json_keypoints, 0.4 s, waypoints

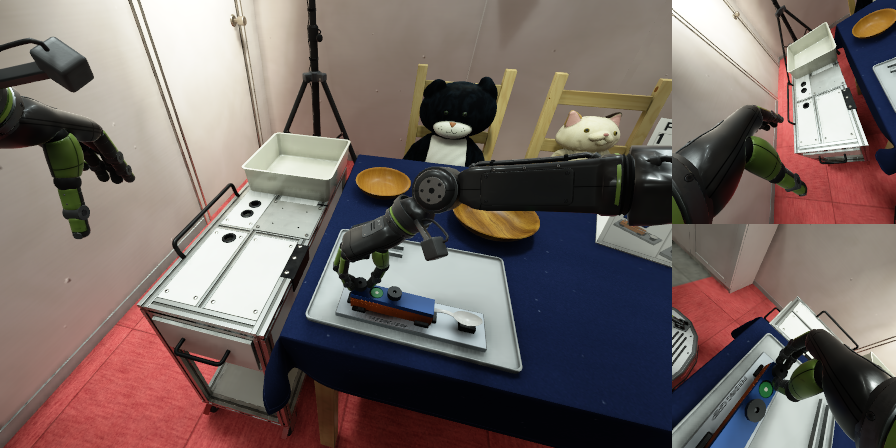R 469 -100 75, -1 1 -100, 20 98 0, 18, tips 15 30 124, 24 64 125, 6 63 125, -11 43 56, -22 42 51. L 461 242 295, 0 0 -100, -100 0 0, 96, tips 15 12 123, 21 -106 124, 4 -106 125, -13 -107 122, -28 -104 102. Base. Camera 106 -10 517, 77 -9 -63, -12 -99 0
{"right": {"points": [471.2, -101.0, 195.2, 465.5, -119.2, 75.1, 473.2, -81.6, 75.2], "thumb": [15.2, 30.1, 124.1], "index": [23.6, 63.6, 125.3], "middle": [6.2, 63.3, 124.8], "ring": [-10.5, 43.0, 55.7], "little": [-22.1, 42.3, 50.7]}, "left": {"points": [460.9, 241.9, 415.2, 402.6, 241.9, 295.3, 518.6, 242.0, 295.0], "thumb": [15.0, 12.0, 123.1], "index": [21.1, -105.7, 124.2], "middle": [4.0, -106.2, 125.3], "ring": [-12.6, -106.9, 121.5], "little": [-28.2, -104.4, 102.2]}, "base": [0.0, 0.0, 0.000]}

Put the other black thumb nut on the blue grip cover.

{"right": {"points": [468.2, -99.1, 193.9, 459.7, -107.5, 73.9, 473.6, -88.4, 73.9], "thumb": [17.9, 41.3, 121.1], "index": [22.3, 56.3, 123.2], "middle": [6.1, 59.0, 123.2], "ring": [-10.3, 42.5, 56.0], "little": [-21.4, 41.5, 51.4]}, "left": {"points": [461.0, 242.0, 415.3, 402.8, 242.1, 295.4, 518.8, 242.1, 295.1]}, "base": [0.1, -0.1, 0.000]}
